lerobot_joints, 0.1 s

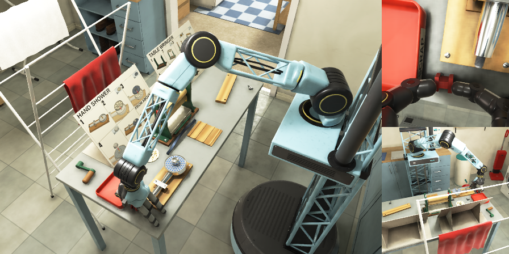R joints -25 66 39 85 -60 49 -95, 576 564 23, 11 -4 -99, -99 -8 -10, 22, tips 0 -26 158, 30 110 168, 0 19 160, -30 111 168. Torso joints 583. Camera 64 1009 1160, 34 -60 -73, -87 -49 0
{"j1.pos": -25.3, "j2.pos": 66.4, "j3.pos": 38.7, "j4.pos": 85.4, "j5.pos": -59.8, "j6.pos": 49.2, "j7.pos": -95.4, "grip.pos": 14, "thumb_x.pos": 0.0, "thumb_y.pos": -25.8, "thumb_z.pos": 158.0, "index_x.pos": 30.3, "index_y.pos": 110.2, "index_z.pos": 168.3, "middle_x.pos": 0.0, "middle_y.pos": 19.1, "middle_z.pos": 159.6, "ring_x.pos": -30.3, "ring_y.pos": 111.2, "ring_z.pos": 167.9, "t1.pos": 583.3}

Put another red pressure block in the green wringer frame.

{"j1.pos": -25.2, "j2.pos": 66.3, "j3.pos": 38.8, "j4.pos": 85.5, "j5.pos": -59.8, "j6.pos": 49.3, "j7.pos": -95.5, "grip.pos": 5, "thumb_x.pos": 0.0, "thumb_y.pos": -21.7, "thumb_z.pos": 156.0, "index_x.pos": 30.3, "index_y.pos": 102.2, "index_z.pos": 173.4, "middle_x.pos": 0.0, "middle_y.pos": 13.8, "middle_z.pos": 157.0, "ring_x.pos": -30.3, "ring_y.pos": 104.5, "ring_z.pos": 171.9, "t1.pos": 583.2}
